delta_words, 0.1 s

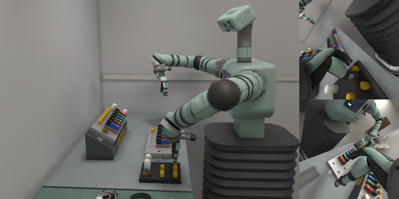R 78 331 1618, 0 100 0, 22 0 -98, 80, tips 13 -7 104, 18 86 105, 4 86 105. L 104 499 1109, 0 100 0, -8 0 -100, 28, tips 13 -19 104, 18 -60 105, 4 -60 105. Base. Camera 549, 0 22 97, 100 0 0

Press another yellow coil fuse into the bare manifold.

R right 0 close 1t500499500i500500500m500500500 L down 12 close 4t500497500i500503500m500503500 B500500500
